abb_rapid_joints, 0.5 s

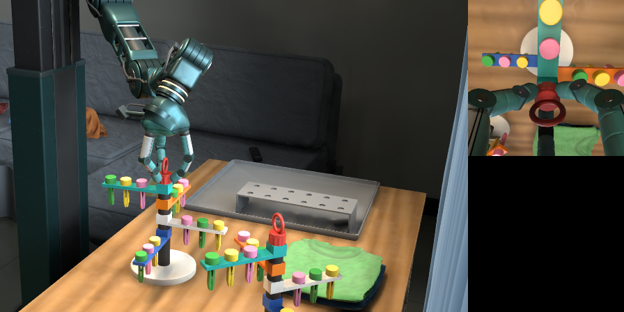R joints 45 57 61 -38 -100 -122, 445 -452 221, 0 0 -100, 42 91 0, 22, tips 0 -18 151, 18 10 152, -17 10 152. Torso joints 618. Base. Camera 965 -1640 702, -28 90 -32, 95 32 5
MoveAbsJ [44.5,57.3,61.1,-38.0,-100.0,-122.4], vmax, fine, tool0;
g_MoveTo 22.3;
Set_thumb [0.0,-18.4,151.1];
Set_index [18.0,10.4,151.7];
Set_middle [-16.5,9.6,151.9];
Set_torso [618.0];
Set_base [0.0,0.0,0.0];

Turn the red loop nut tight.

MoveAbsJ [44.2,70.2,31.3,-40.9,-108.6,-85.8], vmax, fine, tool0;
g_MoveTo 7.7;
Set_thumb [0.0,-5.9,144.5];
Set_index [-2.2,-1.9,140.5];
Set_middle [2.7,-1.4,141.1];
